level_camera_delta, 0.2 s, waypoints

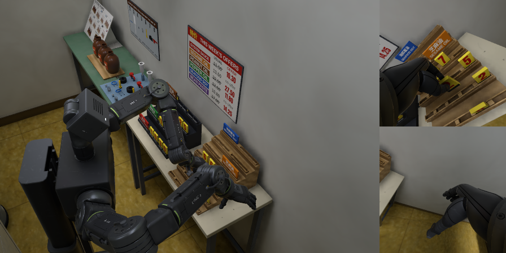R 157 938 661, 0 100 0, 98 0 19, 81, tips 13 -10 103, 18 89 104, 3 90 105, -11 90 102, -24 88 86. L 50 1206 1009, 1 100 0, -86 1 -52, 0, tips 12 -30 104, 13 -47 106, 5 -37 59, -8 -34 52, -18 -33 47. Base. Camera 1344, 0 67 74, 100 0 0

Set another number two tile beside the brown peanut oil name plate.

R500500501500500500500 L480448601500500500500t500496499i500504499m500500500r500500500l500500500 B500499500
